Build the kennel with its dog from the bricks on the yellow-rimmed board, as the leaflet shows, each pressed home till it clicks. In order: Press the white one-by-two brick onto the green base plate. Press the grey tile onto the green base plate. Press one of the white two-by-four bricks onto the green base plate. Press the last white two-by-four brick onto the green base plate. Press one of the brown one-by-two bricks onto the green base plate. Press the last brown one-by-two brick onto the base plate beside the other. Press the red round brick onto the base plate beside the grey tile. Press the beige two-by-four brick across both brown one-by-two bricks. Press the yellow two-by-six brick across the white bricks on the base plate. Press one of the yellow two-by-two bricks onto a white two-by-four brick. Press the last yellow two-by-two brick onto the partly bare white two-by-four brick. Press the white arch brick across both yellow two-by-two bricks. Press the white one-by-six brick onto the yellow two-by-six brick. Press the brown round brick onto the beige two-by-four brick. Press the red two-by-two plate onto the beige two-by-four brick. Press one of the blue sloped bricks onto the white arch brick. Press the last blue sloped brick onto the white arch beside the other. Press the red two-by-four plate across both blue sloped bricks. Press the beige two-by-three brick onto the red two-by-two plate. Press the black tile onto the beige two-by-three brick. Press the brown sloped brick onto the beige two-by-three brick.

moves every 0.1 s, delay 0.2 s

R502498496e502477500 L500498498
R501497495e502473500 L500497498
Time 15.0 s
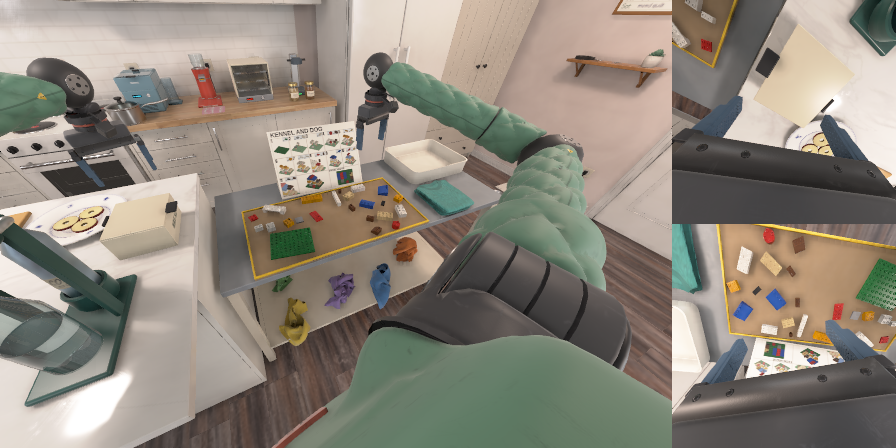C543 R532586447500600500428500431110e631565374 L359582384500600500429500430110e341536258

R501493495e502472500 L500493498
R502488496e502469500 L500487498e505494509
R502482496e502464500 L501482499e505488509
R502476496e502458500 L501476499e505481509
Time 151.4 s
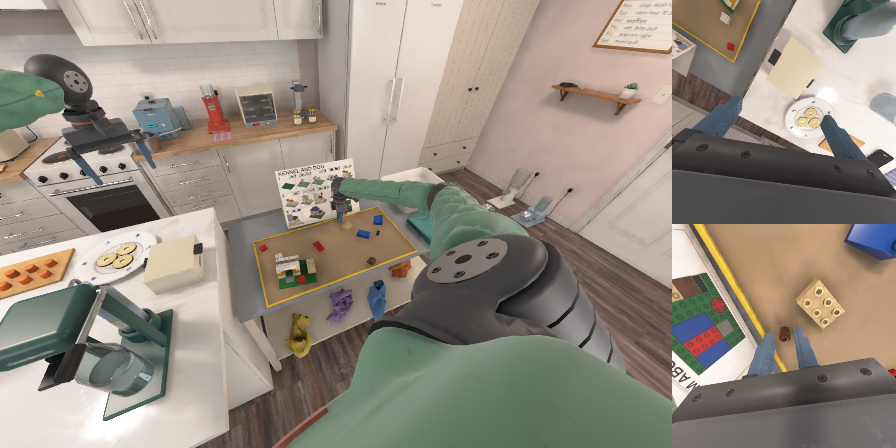C543 R506707475500600500523500403027e589605388 L360581384500600500429500430110e341536257

R501498498500500500473
hold
hold
hold
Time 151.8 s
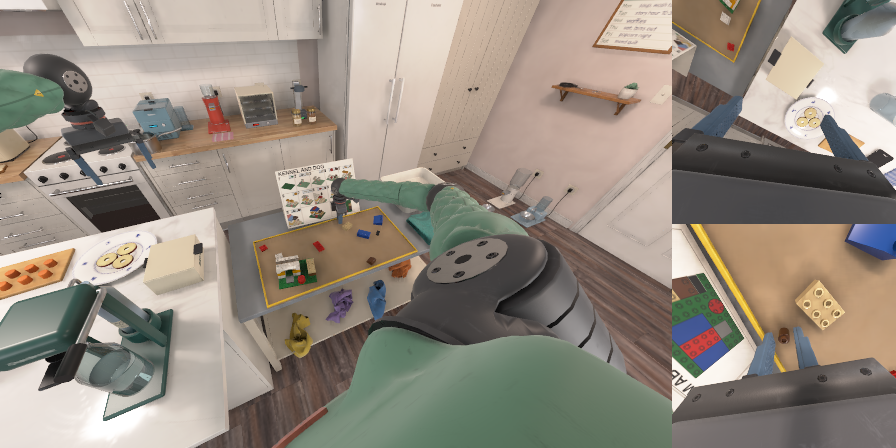C543 R506707475500600500523500403019e589606388 L360581384500600500429500430110e341536257

hold
hold
R500485499
R499471498
R497459492
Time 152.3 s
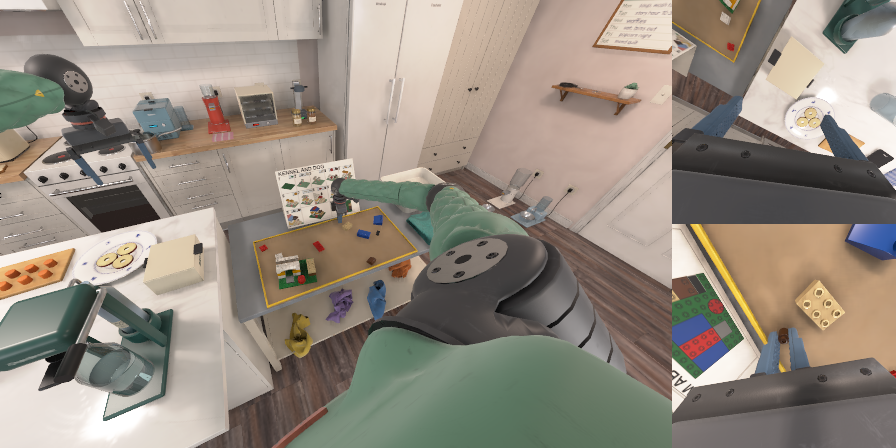C543 R506707475500600500523500403014e589606388 L360581384500600500429500430110e341536257

R493456483
R488459472
R483469463
R479480456e502496500
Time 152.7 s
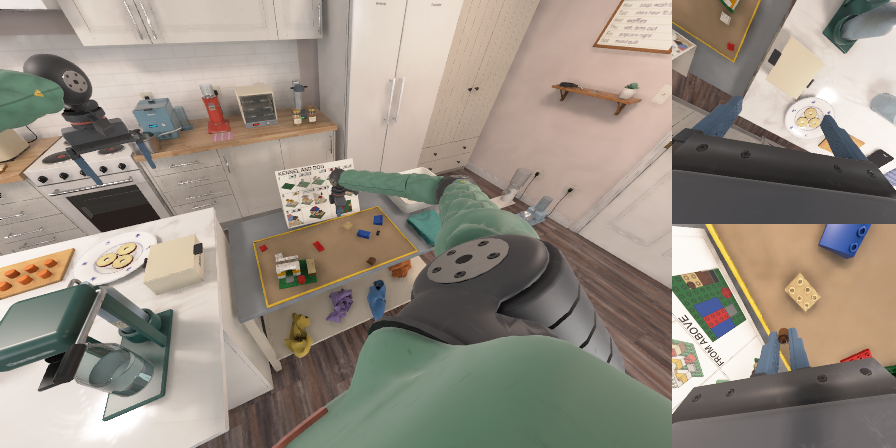C543 R503689468500600501523500403014e596598388 L360581383500600500429500430110e341536257

R478487454
R477492452
R477496451
R477498450
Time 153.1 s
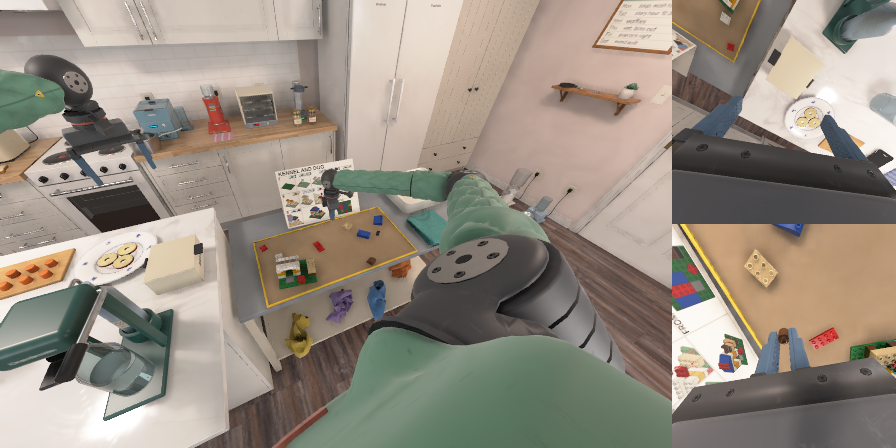C543 R494683450500600500523500403014e600595387 L360581384500600500429500430110e341536257

R478498451
R477498450
R477499451
R477501451
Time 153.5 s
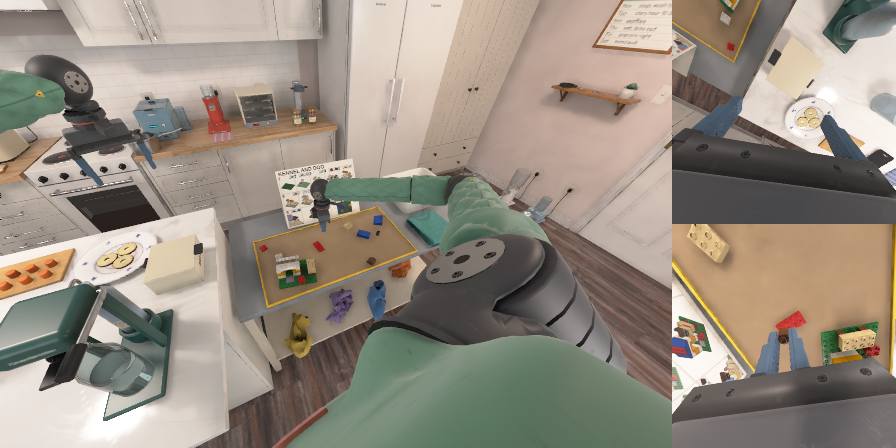C543 R485683432500600500523500403014e601596386 L360581384500600500429500430110e341536257

R477503451e485515502
R479505456
R482506463
R488508471
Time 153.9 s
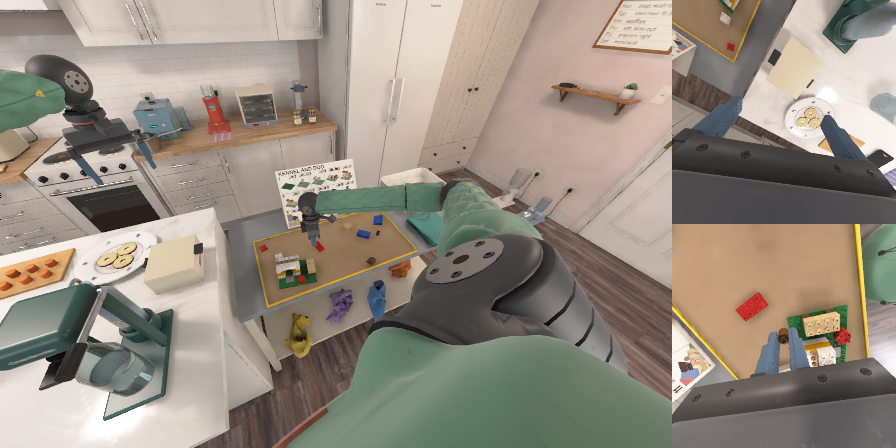C543 R476684412500600500523500403014e598600387 L360581384500600500429500430110e341536258

R493508482
R497506491
R499504496
hold
